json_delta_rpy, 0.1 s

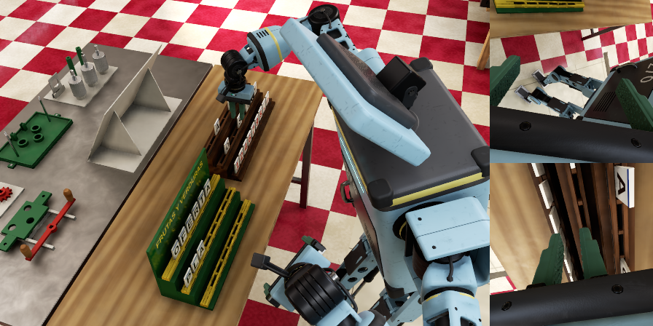R 325 -546 158, 0 1 -100, 89 -46 -1, 20. L 320 211 414, 3 -70 -71, -74 -49 46, 110. Base. Camera 448 701 1253, -7 -68 -73, -99 16 -4

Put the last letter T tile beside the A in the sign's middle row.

{"right": {"position": {"x": -9.9, "y": -25.6, "z": -2.1}}}
